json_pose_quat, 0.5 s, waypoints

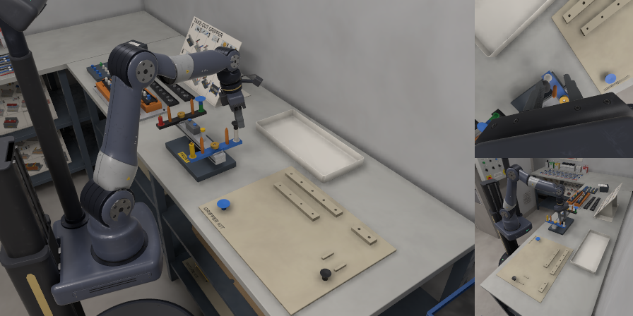R 509 241 208, 16 0 -99, -9 -100 -1, 41. Camera 144 -961 972, 23 77 -59, 95 -30 -3
{"arm": {"position": [0.509, 0.241, 0.208], "rotation": [0.002, -0.996, 0.047, -0.080], "gripper": 0.041}}

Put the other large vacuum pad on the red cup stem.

{"arm": {"position": [0.490, 0.212, 0.220], "rotation": [-0.005, -0.992, 0.096, -0.080], "gripper": 0.055}}
